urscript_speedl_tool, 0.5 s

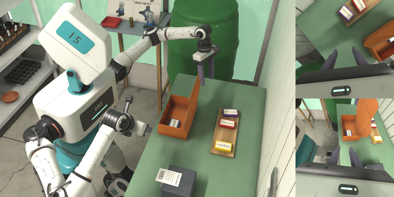R -54 926 838, 34 77 55, 85 0 -52, 38. L 256 997 1214, 12 98 -15, -72 -2 -69, 62. Base. Camera 1105, -3 68 74, 100 4 0

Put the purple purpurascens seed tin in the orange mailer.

speedl(in_tool([0.000, 0.000, 0.000, 0.00, 0.00, 0.00]), a=5) # right
rq_move(180) # right
speedl(in_tool([0.168, 0.016, 0.029, 0.15, -0.01, -0.73]), a=5) # left
rq_move(132) # left
set_base([0.000, 0.000, 0.000])
